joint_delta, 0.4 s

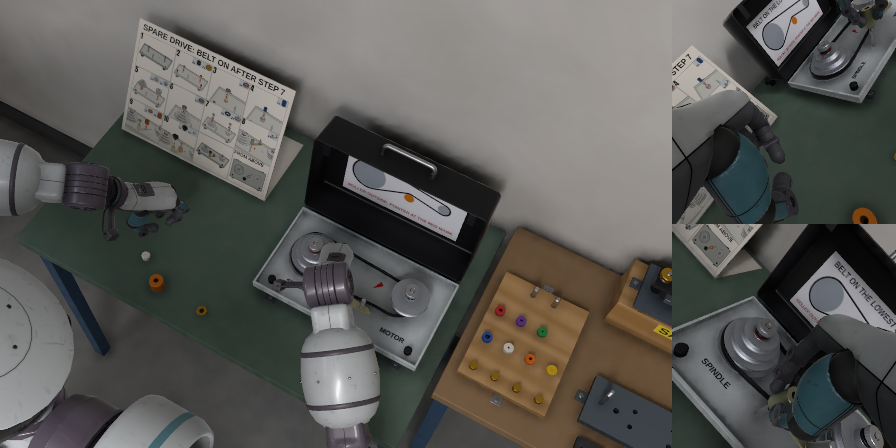R joints 24 33 -25 117 24 -82 18, 599 -186 918, -1 -9 -100, 96 28 -3, 12, tips 22 39 153, 34 69 154, 9 75 155. L joints 65 67 -82 127 43 -50 42, 521 198 955, 0 0 -100, -87 50 0, 4, tips 24 -41 133, 27 -76 135, 9 -55 92. Torso joints 566. Base. Camera -102 -486 2537, 45 20 -87, 48 -88 5

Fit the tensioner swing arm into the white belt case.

R488498494487487521498488t501520494i498492497m499486493 L500500500500500501500499i500500500m500500500 B500500500
